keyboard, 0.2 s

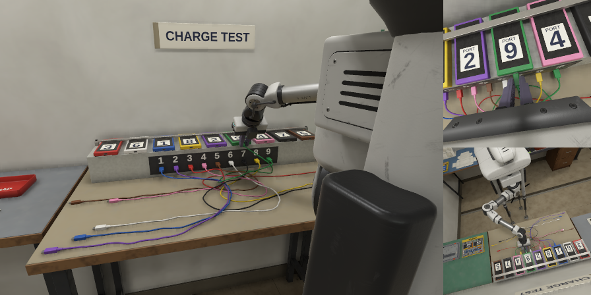R 83 291 877, -12 83 55, 97 -1 22, 11. Base. Camera 410, 0 33 94, 100 0 0

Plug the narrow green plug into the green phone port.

> d1 s3 x11
